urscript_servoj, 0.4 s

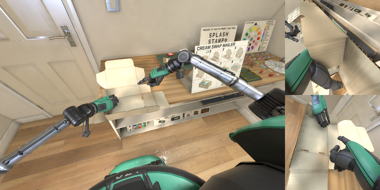R joints 49 59 -45 105 89 -65 -33, 480 -193 906, -1 1 -100, 42 91 1, 0, tips 30 83 88, 27 140 101, 4 37 103, -10 37 102, -25 49 110. L joints 28 50 -52 116 30 -33 -49, 494 94 821, 79 6 -61, 0 100 10, 75, tips 15 -1 125, 18 -92 125, 4 -90 125, -12 -86 122, -28 -88 109. Torso joints 259. Base. Head -14 45. Camera 123 -20 1307, 61 -17 -78, -24 -97 3
servoj([0.8544, 1.0378, -0.7929, 1.8296, 1.5602, -1.1365, -0.5822]) # right
rq_move(255) # right
set_thumb([0.030, 0.083, 0.088]) # right
set_index([0.027, 0.140, 0.101]) # right
set_middle([0.004, 0.037, 0.103]) # right
set_ring([-0.010, 0.037, 0.102]) # right
set_little([-0.025, 0.049, 0.110]) # right
servoj([0.4849, 0.8775, -0.9059, 2.0262, 0.5228, -0.5678, -0.8579]) # left
rq_move(55) # left
set_thumb([0.015, -0.001, 0.125]) # left
set_index([0.018, -0.092, 0.125]) # left
set_middle([0.004, -0.090, 0.125]) # left
set_ring([-0.012, -0.086, 0.122]) # left
set_little([-0.028, -0.088, 0.109]) # left
set_torso([0.259])
set_base([0.000, 0.000, 0.0000])
set_head([-0.2470, 0.7844])

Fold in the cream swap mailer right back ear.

servoj([0.7944, 0.9842, -0.7651, 1.5214, 1.5881, -1.0150, -0.7453]) # right
set_thumb([0.033, 0.082, 0.088]) # right
set_index([0.026, 0.144, 0.097]) # right
set_middle([0.005, 0.028, 0.088]) # right
set_ring([-0.009, 0.027, 0.088]) # right
set_little([-0.019, 0.046, 0.108]) # right
servoj([0.4609, 0.8667, -0.9021, 2.0121, 0.4708, -0.5577, -0.8518]) # left
rq_move(58) # left
set_thumb([0.015, -0.002, 0.125]) # left
set_index([0.021, -0.091, 0.125]) # left
set_middle([0.004, -0.091, 0.125]) # left
set_head([-0.2480, 0.7841])
